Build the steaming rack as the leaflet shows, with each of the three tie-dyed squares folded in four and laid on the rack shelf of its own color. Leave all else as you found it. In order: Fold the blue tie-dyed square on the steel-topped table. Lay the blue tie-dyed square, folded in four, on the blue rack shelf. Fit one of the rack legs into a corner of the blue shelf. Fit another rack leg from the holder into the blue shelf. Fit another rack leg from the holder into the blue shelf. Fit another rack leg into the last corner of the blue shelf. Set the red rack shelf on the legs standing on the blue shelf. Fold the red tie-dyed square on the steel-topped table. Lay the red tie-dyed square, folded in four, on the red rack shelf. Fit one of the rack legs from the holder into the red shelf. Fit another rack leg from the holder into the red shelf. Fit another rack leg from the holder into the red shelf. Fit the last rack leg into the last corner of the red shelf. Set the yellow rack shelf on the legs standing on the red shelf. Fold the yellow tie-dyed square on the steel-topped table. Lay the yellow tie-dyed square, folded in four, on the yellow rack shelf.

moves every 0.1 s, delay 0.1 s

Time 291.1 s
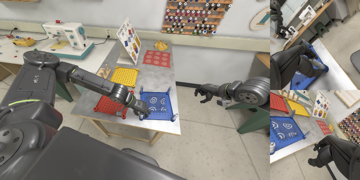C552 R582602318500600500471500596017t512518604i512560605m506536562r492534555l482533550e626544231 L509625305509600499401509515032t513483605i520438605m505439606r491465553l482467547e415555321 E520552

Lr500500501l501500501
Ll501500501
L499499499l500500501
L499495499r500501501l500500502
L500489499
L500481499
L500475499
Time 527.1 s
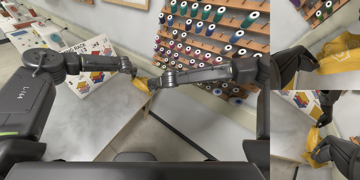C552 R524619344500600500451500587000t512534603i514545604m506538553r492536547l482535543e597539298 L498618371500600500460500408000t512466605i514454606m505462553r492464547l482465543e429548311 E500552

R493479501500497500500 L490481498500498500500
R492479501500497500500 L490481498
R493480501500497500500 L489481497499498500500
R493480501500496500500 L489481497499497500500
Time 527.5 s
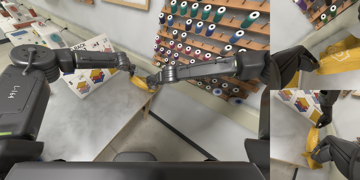C552 R522613345500600500448500586000t512534603i514545604m506538553r492536547l482535543e596535297 L495612371500600500462500408000t512466605i514454606m505462553r492464547l482465543e425544310 E500552

R493481502500495500500 L488482497500496500500e492488496
R493481502500494500500e499494499 L488482496500495500500
R493482503500494500500 L488482496500495500500
R494482503500495500500 L488482495500494500500
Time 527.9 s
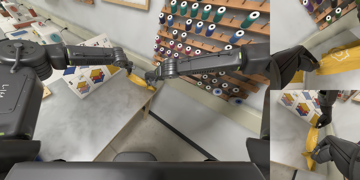C552 R520606346500600500444500583000t512534603i514545604m506538553r492536547l482535543e595531297 L491606371500600500466500406000t512466605i514455606m505462553r492464547l482465543e422540308 E500552

R494482504500495500500 L487482495500494500500
R493483503500494500500 L487483495500494500500
R493483504501494500500 L486483495500494500500
R493483504501494500500 L487483494500495500500
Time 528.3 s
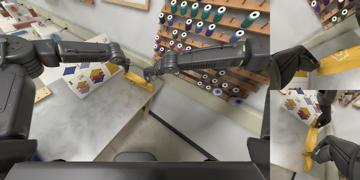C552 R518600347500600500438500579000t512534603i514545604m506538553r492536547l482535543e595528297 L486600369500600500472500404000t512466605i514455606m505462553r492464547l482465543e418537306 E500552

R493483504500494500500 L487483494500494500500
R493483505500494500500 L487483494500494500500
R493483505500494500500 L486484494499494500500
R493483505500494500500 L487483494499493500500
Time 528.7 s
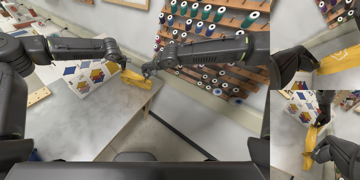C552 R515594349500600500432500573000t512534603i514545604m506538553r492536547l482535543e593526297 L481594367501600500480500402000t512466605i514455606m505462553r492464547l482465543e414533303 E500552

R492483506500494500500 L487483493500492500500e495488494
R492484506500493501500 L487483493500491500500
R492484506500493501500 L487483492500491501500
R492484507501492500500 L487484492500491501500
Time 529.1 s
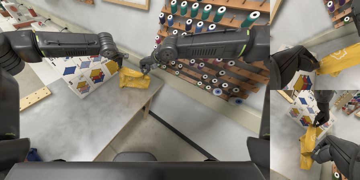C552 R513589351500600500428500569000t512534603i514545604m506538553r492536547l482535543e592525298 L478589366501600500488500401000t512466605i514455606m505462553r492464547l482465543e412530301 E500552

R492484508501492500500 L488484492500491500500
R491484508500493500500 L487484492500490500500
R491484509500493500500e489501507 L488484491499490500500
R491485509500493500500e489501507 L488484490499490501500
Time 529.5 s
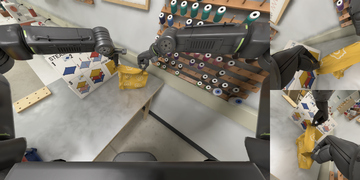C552 R510583355500600500421500562000t512534603i514545604m506538553r492536547l482535543e590526299 L473584363501600500499500400000t513466605i514455606m505462553r492464547l482465543e409527299 E500552

R492485509501493500500 L489485490500491500500
R492487507500494500500 L490487491500492500500
R494489506500495500500 L492490493500494500500e498492495
R496493504 L494493495500496501500e501491496
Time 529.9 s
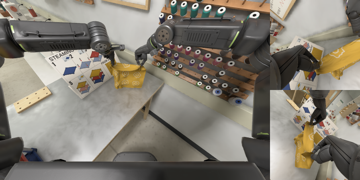C552 R507579358500600500417500555000t512534603i514545604m506538553r492536547l482535543e586526301 L469579361501600500510500401000t512466605i514455606m505462553r492464547l482465543e407524296 E500552

R498496502501498501500
R499498500 L499497498
hold
R500499498500500500500
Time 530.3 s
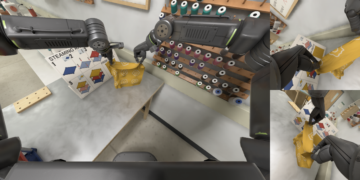C552 R506577359500600500415499553000t512534603i514545604m506538553r492536547l482535543e585527302 L468577360500600500514500401000t512466605i514455606m505462553r492464547l482465543e407521295 E500552

hold
hold
hold
R500499499
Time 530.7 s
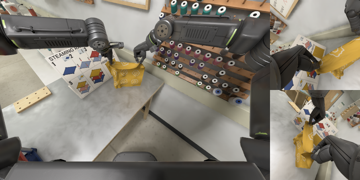C552 R506577359500600500415500553000t512534603i514545604m506538553r492536547l482535543e585527302 L468577360500600500514500401000t512466605i514455606m505462553r492464547l482465543e407521295 E500552

hold
hold
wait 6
B500500502
B499498509
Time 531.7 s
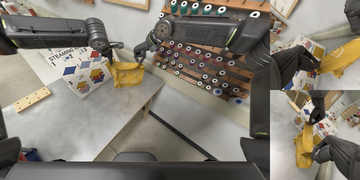C552 R506577359500600500415500553000t512534603i514545604m506538553r492536547l482535543e585527302 L468577360500600500514500401000t512466605i514455606m505462553r492464547l482465543e407521295 E500552

B497496521
L500499498 B495494535
B494492547
B492490556
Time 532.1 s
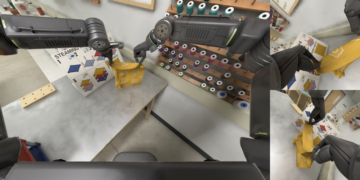C552 R506577359499600500415499553000t512534603i514545604m506538553r492536547l482535543e585527301 L468577359500600500514500401000t512466605i514455606m505462553r492464547l482465543e407521295 E500552

B491489564
B491488571
B491487575
B490486576
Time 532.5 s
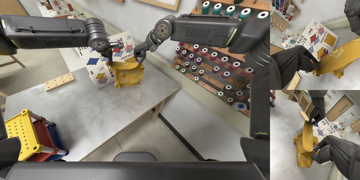C552 R506577359500600500415500553000t512534603i514545604m506538553r492536547l482535543e585527302 L468577359500600500514500401000t512466605i514455606m505462553r492464547l482465543e407521295 E500552

B490486576
B491487573
B491488568
B492490560
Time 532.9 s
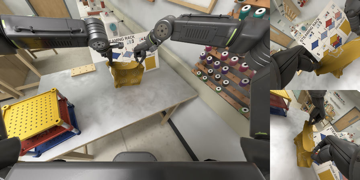C552 R506577359500600500415500553000t511534603i514545604m506538553r492536547l482535543e585527302 L468577359500600500514500401000t512466605i514455606m505462553r492464547l482465543e407521295 E500552

B493491551
B495493540
B496495528
B498498515
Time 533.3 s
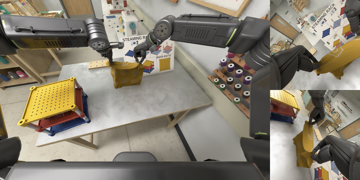C552 R506577359500600500415500553000t511534603i514545604m506538553r492536547l482535543e585527302 L468577360500600500514500401000t512466605i514455606m505462553r492464547l482465543e407521295 E500552

hold
hold
hold
hold
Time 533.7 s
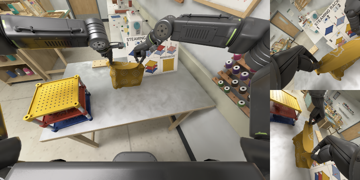C552 R506577359500600500415500553000t511534603i514545604m506538553r492536547l482535543e585527302 L468577360500600500514500401000t512466605i514455606m505462553r492464547l482465543e407521295 E500552

hold
hold
hold
hold
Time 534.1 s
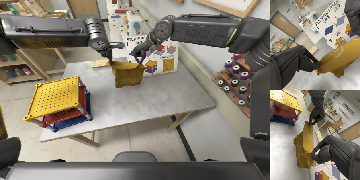C552 R506577359500600500415499553000t511534603i514545604m506538553r492536547l482535543e585527302 L468577359500600500514500401000t512466605i514455606m505462553r492464547l482465543e407521295 E500552

hold
hold
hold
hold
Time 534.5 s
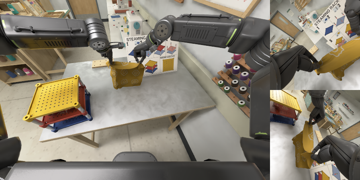C552 R506577359500600500415500553000t511534603i514545604m506538553r492536547l482535543e585527302 L468577359500600500514500401000t512466605i514455606m505462553r492464547l482465543e407521295 E500552

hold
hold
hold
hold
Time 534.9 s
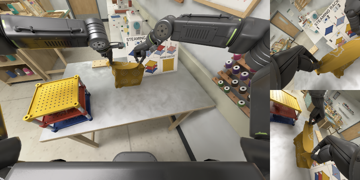C552 R506577359500600500415500553000t511534603i514545604m506538553r492536547l482535543e585527302 L468577359500600500514500401000t512466605i514455606m505462553r492464547l482465543e407521295 E500552

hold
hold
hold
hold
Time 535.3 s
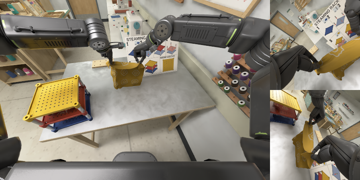C552 R506577359500600500415500553000t511534603i514545604m506538553r492536547l482535543e585527302 L468577359500600500514500401000t512466605i514455606m505462553r492464547l482465543e407521295 E500552

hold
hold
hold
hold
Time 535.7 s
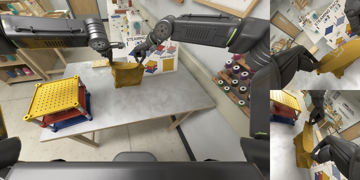C552 R506577359500600500415500553000t511534603i514545604m506538553r492536547l482535543e585527302 L468577359500600500514500401000t512466605i514455606m505462553r492464547l482465543e407521295 E500552

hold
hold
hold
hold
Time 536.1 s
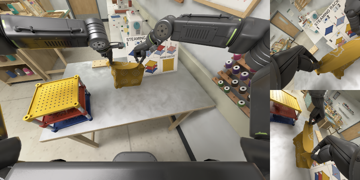C552 R506577359500600500415500553000t511534603i514545604m506538553r492536547l482535543e585527302 L468577359500600500514500401000t512466605i514455606m505462553r492464547l482465543e407521295 E500552

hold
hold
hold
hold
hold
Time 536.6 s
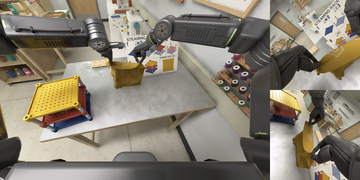C552 R506577359500600500415500553000t511534603i514545604m506538553r492536547l482535543e585527302 L468577359500600500514500401000t512466605i514455606m505462553r492464547l482465543e407521295 E500552

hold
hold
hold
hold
R499499503 L499499503
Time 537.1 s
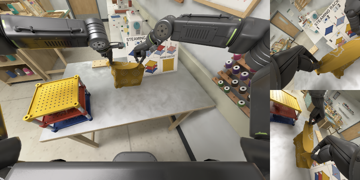C552 R506577359500600500415500553000t511534603i514545604m506538553r492536547l482535543e585527302 L468577359500600500514500401000t512466605i514455606m505462553r492464547l482465543e407521295 E500552

R498500509 L498499509
R497500517500501500500 L498500517500499500500
R497500523 L497500522
R498501526500502500500 L498501526
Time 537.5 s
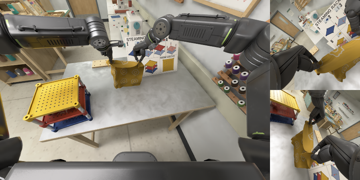C552 R505577363500600500415500553000t511534603i514545604m506538553r492536547l482535543e583528303 L467577363500600500514500401000t512466605i514455606m505462553r492464547l482465543e408522296 E500552

R499501527 L499500526501499500500
R500501525501502500500 L501500524501499500500
R502501522 L501501521501498500500
R502501518501502500500 L502502518
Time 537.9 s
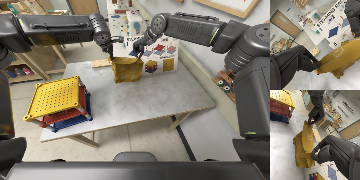C552 R505577372500600500416500555000t511534603i514545604m506538553r492536547l482535543e577531306 L467577372500600499515499401000t512466605i514455606m505462553r492464547l482465543e412524299 E500552

R503502514 L502502515
R503503510500502500500 L503502510501499500500e512501506
R502503506e493502502 L502502506501498500500
R503504502 L503505502
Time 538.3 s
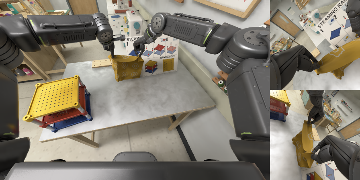C552 R506578378500600499417500556000t511534603i514545604m506538553r492536547l482535543e573534308 L467578378500600500517500401000t512466605i514455606m505462553r492464547l482465543e416525301 E500552

R505507498501501500500 L505507498500498500500
R509512495 L509512495500498500500
R513515493 L513515492500498500500
R515516491 L515517491500498500500
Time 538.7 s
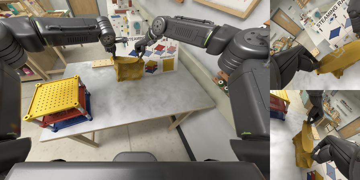C552 R508581378500600500418500557000t511534603i514545604m506538553r492536547l482535543e574534308 L469581377500600500519500402000t512466605i514455606m505462553r492464547l482465543e418525303 E500552

R516516490 L515516490
R514515489 L514515490
R514514489 L514513489501500500500
R514512488 L514512488
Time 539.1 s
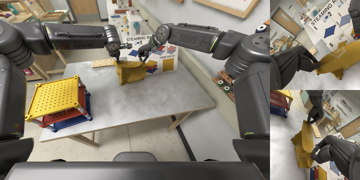C552 R513587375500600500418499557000t511534603i514545604m506538553r492536547l482535543e580536306 L474587375500600500521500402000t512466605i514455606m505462553r492464547l482465543e420527304 E500552

R514511487 L514512487501501500500
R513511486501500500500 L514511486
R513511486e514500493 L513511486
R512511485 L512511486500501500500
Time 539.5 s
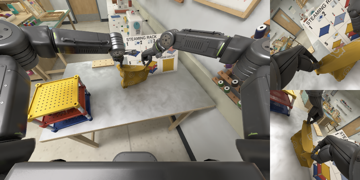C552 R517591371499600501418499557000t511534603i514545604m506538553r492536547l482535543e586537304 L479591371500600501520501402000t512466605i514455606m505462553r492464547l482465543e422529305 E500552

R512511485 L512511485501502500500
R511511485 L511511485
R510512486 L510512485e504502502
R509512486501500499500 L509512486500501500500e504502502
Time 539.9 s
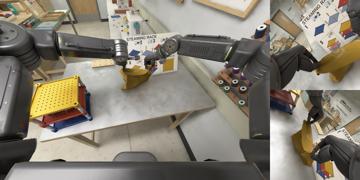C552 R521595366499600501418499557000t511534603i514545604m506538553r492536547l482535543e592537301 L483595366500600502518502402000t512466605i514455606m505462553r492464547l482465543e423530306 E500552

R508512486 L507513486500501500500e504502502
R507513485 L506513486501502500500
R505513485 L506513485501502500500
R504513485 L505513485501502500500
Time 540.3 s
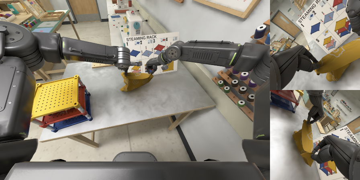C552 R524600362500600503418499557000t511534603i514545604m506538553r492536547l482535543e595538299 L486600362500600503517503401000t512466605i514455606m505462553r492464547l482465543e424530307 E500552

R504513484 L504514484500502500500
R504514483501500500500 L503514484500502500500
R503514483 L503514483501502500500
R502514483 L503514483501502500500
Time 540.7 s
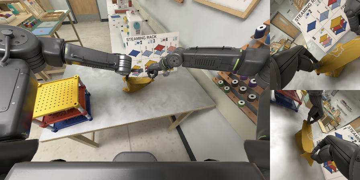C552 R526605357500600503418498557000t511534603i514545604m506538553r492536547l482535543e599539297 L487605357500600503514503401000t512466605i514455606m505462553r492464547l482465543e424532307 E500552

R502514483 L502514483
R501514482 L501514483500502500500
R501515482501500500500 L501514483501502500500
R501514483e504502497 L501514482501502500500e502507502
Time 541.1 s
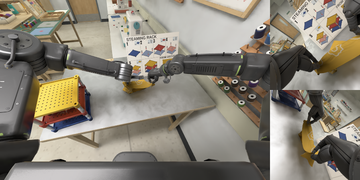C552 R526610351500600504418498557000t511534603i514545604m506538553r492536547l482535543e601540295 L488610351500600504512504401000t512466605i514455606m505462553r492464547l482465543e424535308 E500552

R501514483 L501514482501502500500e503507502
R500514483 L501514483e503507502
R501514483 L501515483500502500500e502508502
R501514483501500500500 L501515484500502500500
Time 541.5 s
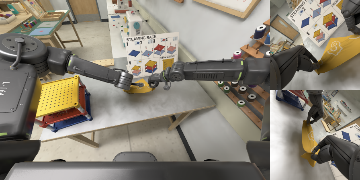C552 R527615346500600505418497557000t511534603i514545604m506538553r492536547l482535543e603541294 L489615346500600505510505401000t512466605i514455606m505462553r492464547l482465543e424537308 E500552

R501514483 L501514483501502500500
R500514483 L501513483501502500500
R500514483501500500500 L500514483501502500500
R500514483 L500514484501502500500
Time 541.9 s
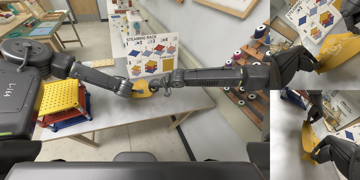C552 R527620341500600506418497557000t511534603i514545604m506538553r492536547l482535543e605544292 L489620340500600506508506400000t512466605i514455606m505462553r492464547l482465543e425540309 E500552

R500514483 L500514484501502500500
R500514483501500500500 L500514483501502500500
R500514484 L500514483500502500500e504508502
R499514483 L499514483500502500500
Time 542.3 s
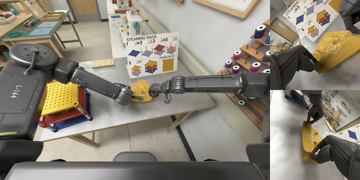C552 R528625335500600507418496557000t511534603i514545604m506538553r492536547l482535543e607549290 L489625335500600507505507400000t512466605i514455606m505462553r492464547l482465543e425544310 E500552

R499514483501500500500 L499514484501502500500
R499514483 L499514484501502500500
R499514483501500500500 L499514483501502500500
R498513485 L499513484501502500500
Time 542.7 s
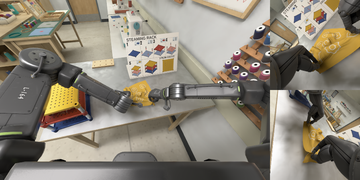C552 R527631330500600508418496557000t511534603i514545604m506538553r492536547l482535543e609555288 L489631330500600508503508400000t512466605i514455606m505462553r492464547l482465543e426548310 E500552

R498511486 L499512486
R499509489501500500500 L499509489500502500500
R499506492 L499506492
R499503495 L499503495
